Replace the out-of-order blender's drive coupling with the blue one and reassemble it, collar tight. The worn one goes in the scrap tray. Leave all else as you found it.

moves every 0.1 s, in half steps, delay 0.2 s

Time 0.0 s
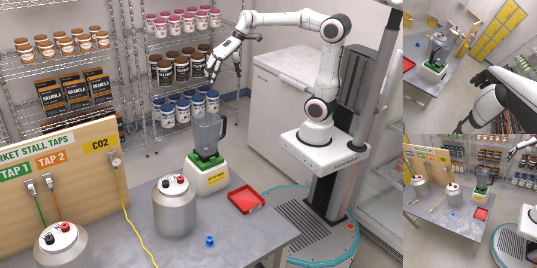C535 R528686645500600500412500453136t521485675i530648677m506649678r482650673l460647646e635612599

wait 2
Ri501500500m501500500r500485502l500497502
Ri503500500m502500500r501441491l502469509
Ri503500500m503500500r502416458l509424494
Rr503430424l510414454
Rr502469435l506446436
Rr501494470l501486452
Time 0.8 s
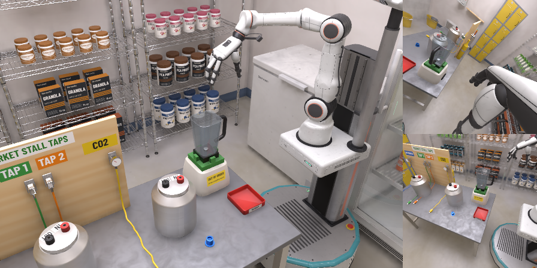C535 R528686645500600500412500453136t521485675i533648677m508649678r484562629l468569638e635612599

Ri501500500r501500497l500501478
Rr501500497l501500494
Rr500500497l501500497 B504503500
Rr500500497l501501498 B515510500
R499500496r500500498 B527519500
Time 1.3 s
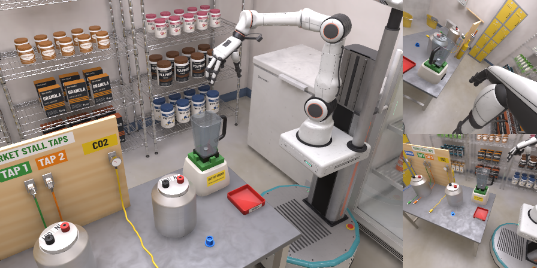C535 R528686644500600500412500453136t521484675i534648677m509649678r486557596l470554587e634612599

Rl500501498 B534523500
Rl500500499 B532522500
B524516500
hold
hold
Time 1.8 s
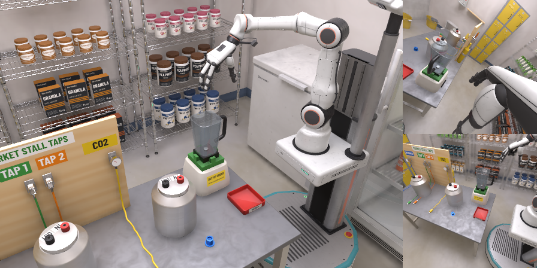C535 R519686627500600501412500453136t521484675i534648677m509649678r486557595l470555585e626612582

hold
hold
hold
hold
hold
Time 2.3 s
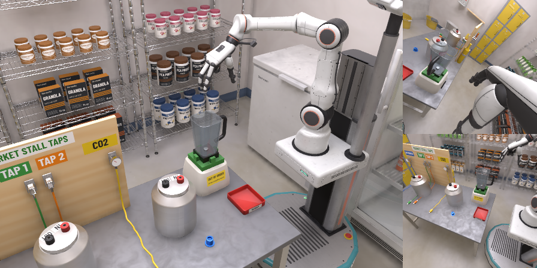C535 R520686628500600500412500453136t521484675i534648677m509649678r486557595l470555585e626612582

R500498497
R497486489500508500500
R496476476500516500500
R493480457500524500500
R489492445500530500500
R489498442500532500500
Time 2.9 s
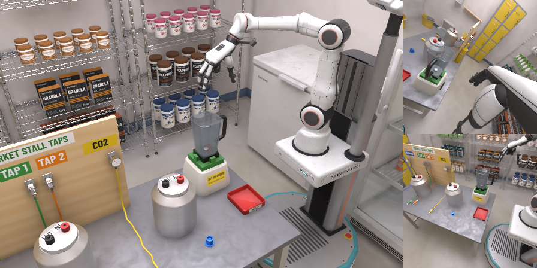C535 R519683624500600500408500460136t521484675i534648677m509649678r486557595l470555585e630612579

R490498446501534501500
R491498450501534501500
R493498455500532503500
R492500460500528503500
R491500462501528501500
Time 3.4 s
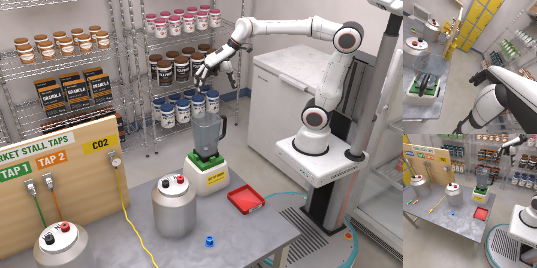C535 R516682609501600500400501491136t521484675i534648677m509649678r486557595l470555585e643614574

R492500463500528500500
R494500464499528501500
R492500466499528501500
R492500466500528500500
R491500464500528500500
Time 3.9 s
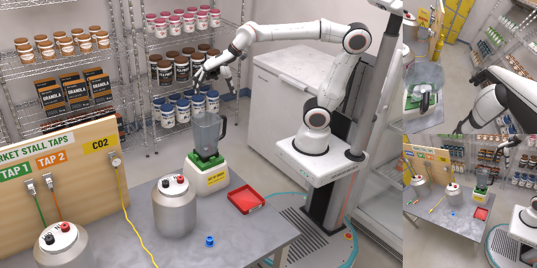C535 R514683599500600500402500518136t521484675i534648677m509649678r486557595l470555585e648615577

R491500462500530500500
R491500459500532500500
R493500457500534500500
R491500456500534500500
R488500453500534500500
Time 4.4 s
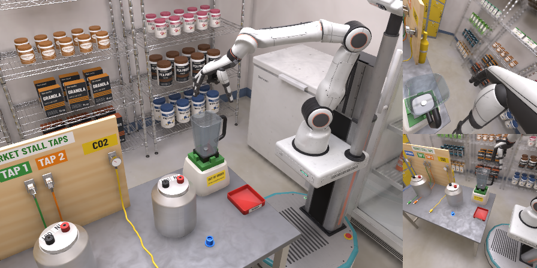C535 R511683589500600500411500546136t521484675i534648677m509649678r486557595l470555585e646614583

R488500450499534499500
R487502449499534499500
R487502446499534499500
R489502442499532499500
R490502446499524499500
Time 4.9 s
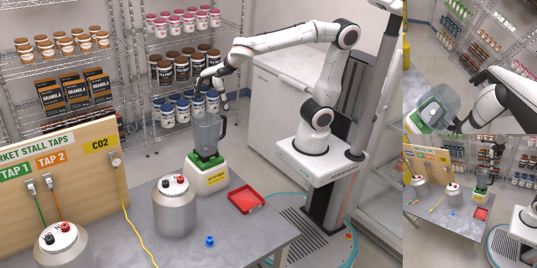C535 R508683575499600500432499573136t521484675i534648677m509649678r486557595l470555585e632612583

R491502456499518499500
R495500477
R500500494499502499500
hold
hold
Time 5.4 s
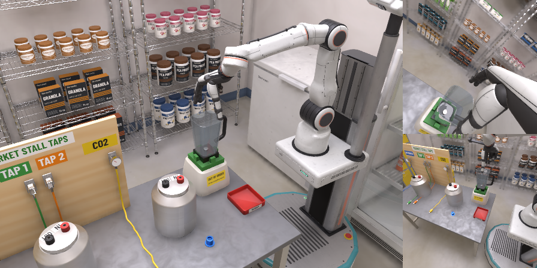C535 R505683564499600501446499584136t521484675i534648677m509649678r486557595l470555585e623612580

hold
hold
hold
R501498501
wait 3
R503514500
R504530499
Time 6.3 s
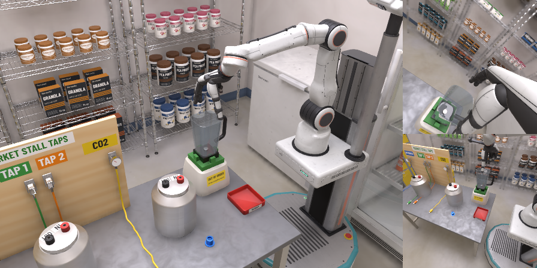C535 R506683565500600500446500584136t521484675i534648677m509649678r486557595l470555585e623612580

R503538497
R501540499t500503501i500494501m500497500
R500538500500500500500t500508501i500489501m500492500
R501534501t500512501i500486500m500488500
R501518501t500511500i500489500m500488500
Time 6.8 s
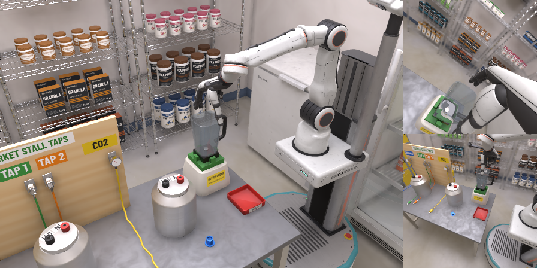C535 R506692564500600500446500584136t521486676i534644678m509647678r486557595l470555585e622612579

Rt500511500i500489500m500488500
Rt500512500i500501500m500488500
Rt500503500i500499500m500495500
Rt500510501i499493501m500498500r500501498l500500498
Rt500520501i499486501m500493500r500500496l501500496
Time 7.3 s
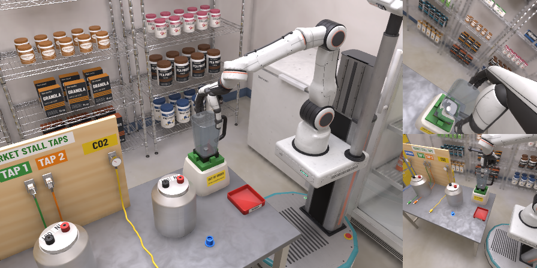C535 R506696564500600500446500584110t522501676i534633678m509631678r486557595l470555585e622612579

Rt501529500i499483501m500488499r500500496l501501496
Rr500500496l501501496
R501496501t501528500i499482501m500486499r500500496l501501496
R501478501r500500496
R499458499r500501496l500501497
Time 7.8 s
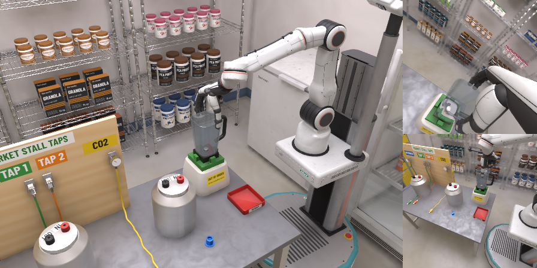C535 R506696564500600500446500584107t521503677i534632678m509631678r486557589l470556580e622612579

R483440494m500487499r500501496l500501497
R462434486500502500500
R431452474500504500500t502529500r499501496l500501497
R409478465500504500500
R400502462500504500500
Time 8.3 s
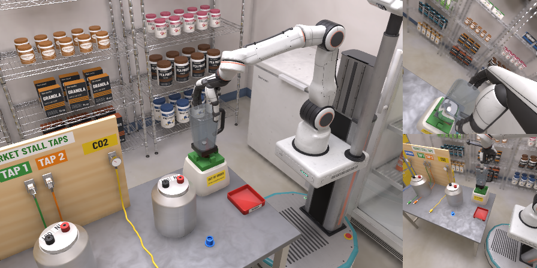C535 R500683562500600500447500585107t521503677i534631678m509630678r486558583l470558575e614613576

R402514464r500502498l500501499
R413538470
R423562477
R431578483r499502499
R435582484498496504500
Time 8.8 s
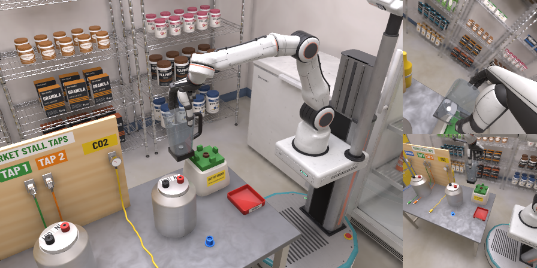C535 R474689552502600501449500586107t521503677i534631678m509630678r486560580l469559572e588622565

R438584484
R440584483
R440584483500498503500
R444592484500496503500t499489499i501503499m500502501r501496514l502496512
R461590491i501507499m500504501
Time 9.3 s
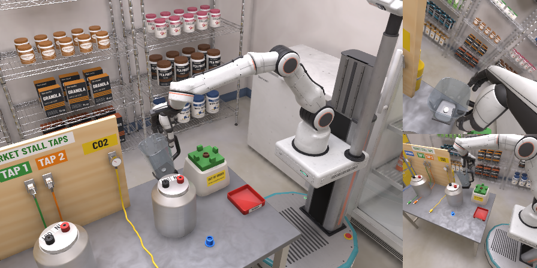C535 R456712548501600501447500585069t523527677i533616679m509619677r485561579l469559572e571635559

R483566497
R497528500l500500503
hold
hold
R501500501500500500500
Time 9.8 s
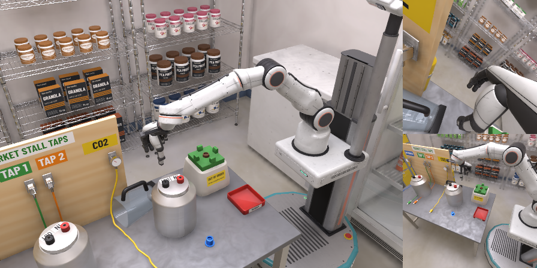C535 R448729546500600501446500584089t521512676i534622678m509622678r486557593l470555584e565642557

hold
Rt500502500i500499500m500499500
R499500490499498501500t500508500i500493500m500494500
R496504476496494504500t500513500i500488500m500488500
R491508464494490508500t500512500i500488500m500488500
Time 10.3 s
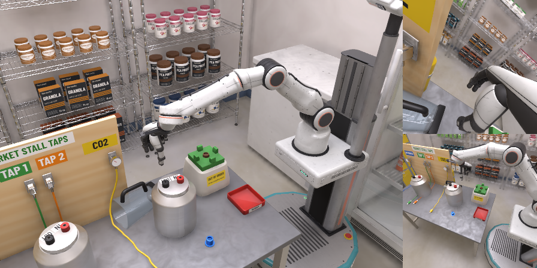C535 R448729546500600501446500584088t521512676i534621678m509621678r486557593l470555585e565642556

R490508460493488510500t500511500i500488500m500488500
R491508459491488508500t500509500i500488500m500488500
R491510459491488508500t500508500i500488500m500488500
R487510460493488510500t500509500i500495500m500495500
R485512461493488510500t500508500i500495500m500494500
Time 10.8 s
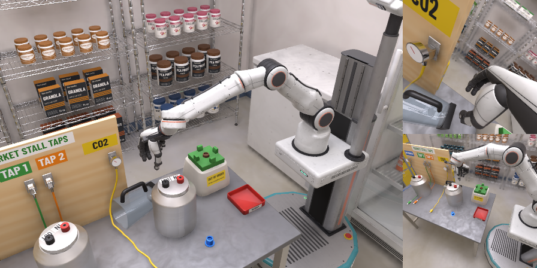C535 R445732535494600494438501578050t521530676i534601678m509602678r486557593l470555585e566642554

R485512461491488508500t500502499m500497499
R484512463490488510500t501512497i499490498m500490497r499501497l500500497
R482512464493492507500t500499500i500499500m500499500r499500500l501500500
R481512468496496504500t501508499i499497499m500496499r500500499l500500499
R484506477t499496502i500504501m500504502r500500502l500500502
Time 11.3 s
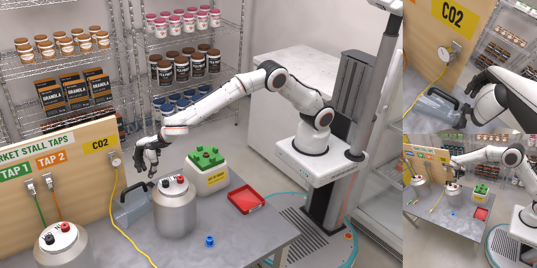C535 R440736524487598486430501571028t522542675i533591677m509591676r486557592l470556583e565644552

Rt500502500i500499500m500499500r500500501l500501500
Rt499496501i501502501m500503501l500500501
R503498503
hold
R500504500i500501500
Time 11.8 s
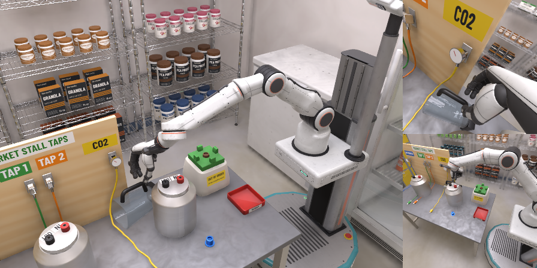C535 R437737520486598485429501570031t522541676i534593678m509593678r486557593l470556584e563646551

R499514501500498503500
R499522501
R499522501499500501500i500499500
R499522499t500504500i500495500m500495500
R499522499
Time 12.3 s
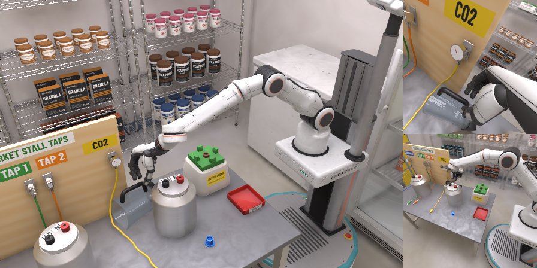C535 R436741519485598485428500570034t521539676i534594678m509594678r486557593l469555585e563647551

R499514499t500504500i500495500m500495500
Rt500503500i500495500m500495500
Rt500503500i500495500m500495500
Rt500503500i500494500m500495500
Rt500504500i500499500m500499500
